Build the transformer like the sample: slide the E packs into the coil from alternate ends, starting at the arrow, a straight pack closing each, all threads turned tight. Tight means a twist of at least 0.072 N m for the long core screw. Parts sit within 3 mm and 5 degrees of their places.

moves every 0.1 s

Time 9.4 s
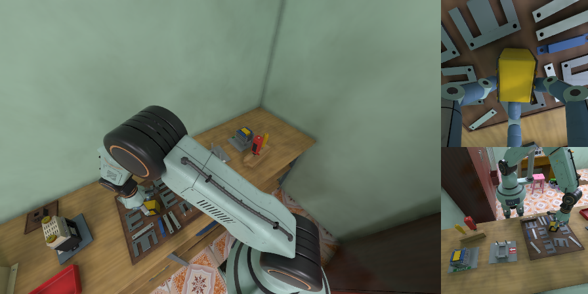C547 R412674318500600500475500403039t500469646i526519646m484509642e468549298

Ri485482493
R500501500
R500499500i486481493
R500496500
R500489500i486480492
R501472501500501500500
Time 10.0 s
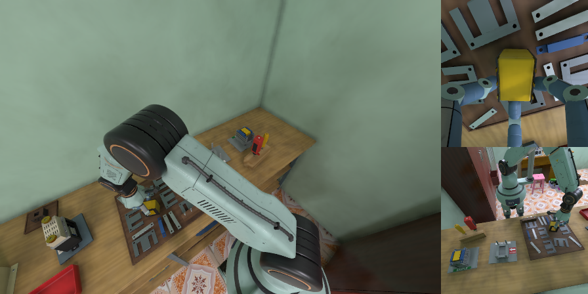C547 R412673318500600500475500403039t500469646i527518646m485509642e469548298

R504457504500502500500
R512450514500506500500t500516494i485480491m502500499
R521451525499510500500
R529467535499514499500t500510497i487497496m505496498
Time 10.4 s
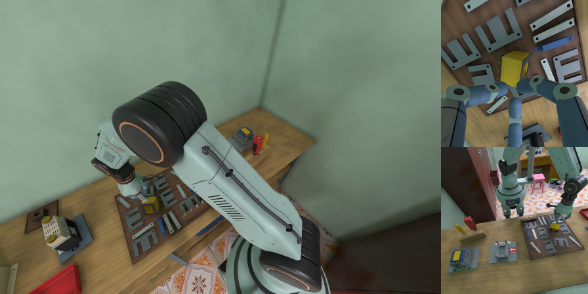C547 R417653324499600500466499406015t500483641i515501639m488508640e479537298

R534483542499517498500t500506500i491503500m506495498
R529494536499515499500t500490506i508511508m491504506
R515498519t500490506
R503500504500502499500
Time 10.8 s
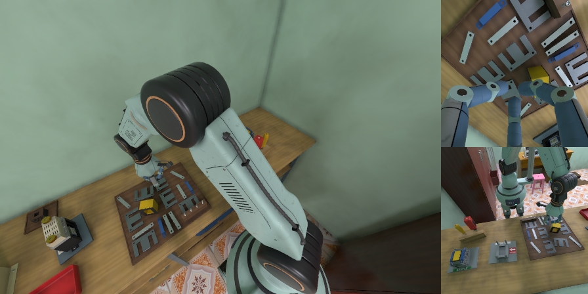C547 R428649337499600498449498414022t500479645i516508644m485509644e486534302

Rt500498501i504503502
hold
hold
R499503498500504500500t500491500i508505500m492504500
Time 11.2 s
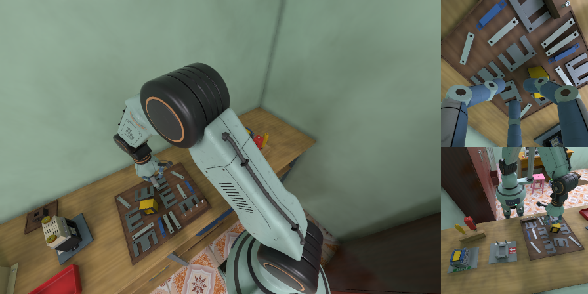C547 R428649337500600498449499414029t500477646i520511646m481511646e486534303

R496507493500510500500t500480500i518510500m482510500
R490517484500522500500t500471500i526515500m474515500
R485526475500535500500
R482531470501542500500
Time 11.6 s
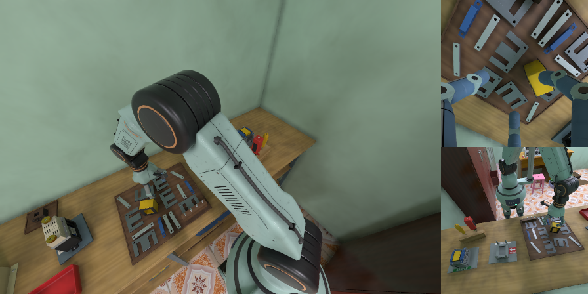C547 R424655331500600498424499435082t500450647i542524647m458524647e482537301

R482531470501543500500m495503500
R486523478500533500500
R492514486500521501500
R497506494500509501500
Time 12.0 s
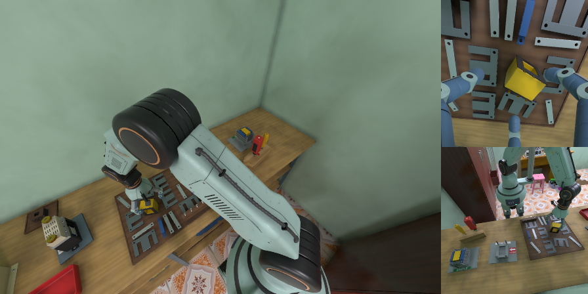C547 R418665321500600500402500478092t500447647i547527646m453527647e475542299

R499502498
hold
R500500500500500500500
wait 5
R500502501t500512500i489494500m510494500
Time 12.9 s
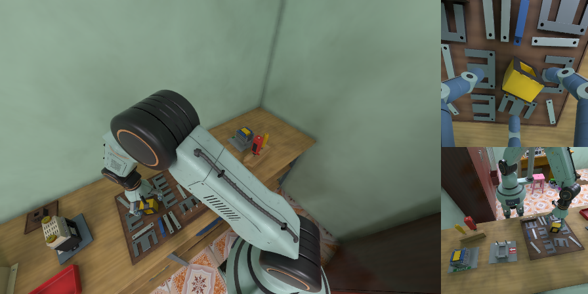C547 R418666321500600500402500480092t500447647i547527646m453527647e474542298

R501504501
R501508501t500512500i490494500m510494500
R501511500t500512500i490494500m511494500
R500513500t500512500i490494500m511494500
